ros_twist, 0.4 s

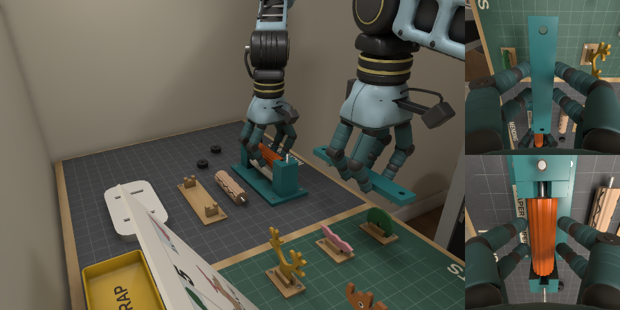R 377 -132 67, 0 0 -100, 95 32 0, 33, tips 18 -24 130, 19 25 130, -19 25 131, -19 -25 131. L 300 126 160, 0 0 -100, 95 33 0, 19, tips 19 17 130, 19 -17 130, -19 -18 130, -19 17 130. Base. Camera 534 510 411, -11 -88 -46, -99 14 -3

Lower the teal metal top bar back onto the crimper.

right_twist: {linear: {x: 0.036, y: -0.021, z: 0.142}, angular: {x: 0.00, y: 0.00, z: 0.24}}
right_gripper: {position: 0.036}
right_thumb: {thumb_x: 0.000, thumb_y: -0.002, thumb_z: 0.002}
right_index: {index_x: 0.000, index_y: 0.002, index_z: 0.003}
right_middle: {middle_x: 0.000, middle_y: 0.000, middle_z: 0.000}
right_ring: {ring_x: 0.000, ring_y: 0.000, ring_z: 0.000}
left_twist: {linear: {x: 0.003, y: -0.009, z: -0.001}, angular: {x: 0.00, y: 0.00, z: 0.00}}
left_gripper: {position: 0.004}
left_thumb: {thumb_x: 0.000, thumb_y: 0.000, thumb_z: 0.000}
left_index: {index_x: 0.000, index_y: 0.000, index_z: 0.000}
left_middle: {middle_x: 0.000, middle_y: 0.000, middle_z: 0.000}
left_ring: {ring_x: 0.000, ring_y: 0.000, ring_z: 0.000}
cmd_vel: {linear: {x: 0.000, y: 0.000}, angular: {z: 0.000}}
